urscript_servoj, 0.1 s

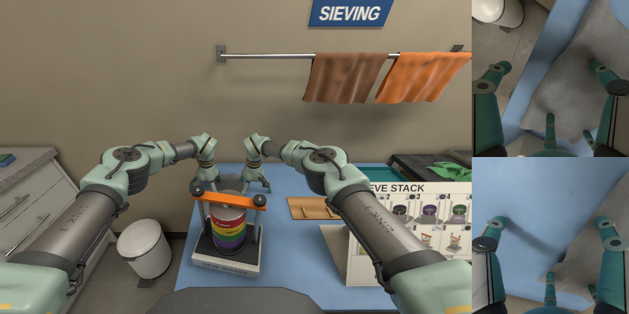R joints 88 2 -116 42 -96 84 104, 642 -68 814, 0 0 -100, 3 100 0, 142, tips 0 -81 147, 70 41 146, -70 40 146. L joints 88 10 -111 48 -104 87 -17, 641 122 816, 0 4 -100, 87 -48 -2, 133, tips 0 74 147, 65 -37 147, -65 -37 147. Torso joints 334. Base. Head 0 36. Camera 115 0 1385, 81 0 -59, 0 -100 0
servoj([1.5334, 0.0435, -2.0166, 0.7278, -1.6772, 1.4736, 1.8138]) # right
rq_move(0) # right
set_thumb([0.000, -0.081, 0.147]) # right
set_index([0.070, 0.041, 0.146]) # right
set_middle([-0.070, 0.040, 0.146]) # right
servoj([1.5300, 0.1669, -1.9436, 0.8404, -1.8223, 1.5219, -0.2938]) # left
rq_move(16) # left
set_thumb([0.000, 0.074, 0.147]) # left
set_index([0.065, -0.037, 0.147]) # left
set_middle([-0.065, -0.037, 0.147]) # left
set_torso([0.334])
set_base([0.000, 0.000, 0.0000])
set_head([0.0011, 0.6270])

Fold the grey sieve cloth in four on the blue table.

servoj([1.5304, 0.0441, -2.0209, 0.7255, -1.6811, 1.4717, 1.8128]) # right
set_thumb([0.000, -0.080, 0.147]) # right
set_index([0.068, 0.038, 0.148]) # right
set_middle([-0.069, 0.040, 0.147]) # right
servoj([1.5284, 0.1635, -1.9450, 0.8446, -1.8280, 1.5157, -0.2818]) # left
rq_move(19) # left
set_middle([-0.062, -0.036, 0.147]) # left
set_base([0.000, 0.000, 0.0002])
set_head([0.0011, 0.6247])
